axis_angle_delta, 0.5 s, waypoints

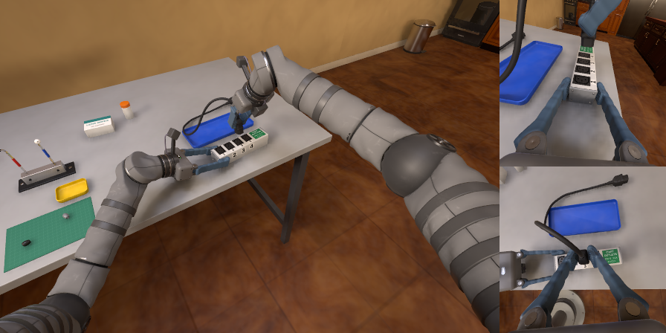R 713 149 975, 37 40 -84, 73 -69 0, 20. L 650 200 877, 68 -65 -34, -69 -72 0, 49. Camera 99 13 1428, 68 11 -72, 16 -99 0

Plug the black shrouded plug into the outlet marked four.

right position: 2.3 -2.2 -3.2; rotation: 0.02 0.46 0.89 0.2; gripper: 0.0
left position: 0.0 0.0 -0.1; rotation: 0.69 0.73 -0.03 0.1; gripper: 3.9
